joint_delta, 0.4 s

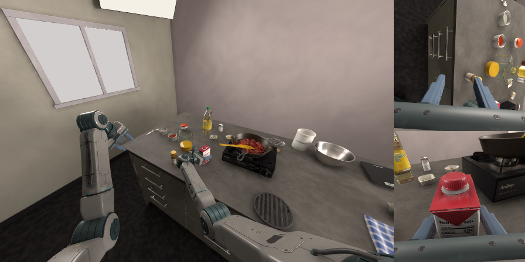R joints 41 -9 48 -79 -71 -96, 800 -312 57, 42 -86 -29, -90 -44 1, 67. L joints 53 -6 86 12 -109 -130, 758 134 283, 46 -28 -84, 51 -69 51, 50. Torso joints 811. Camera 142 -28 670, 82 -27 -51, -31 -95 0

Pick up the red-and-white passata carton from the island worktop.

R500501500503500499488 L500500500500500500501
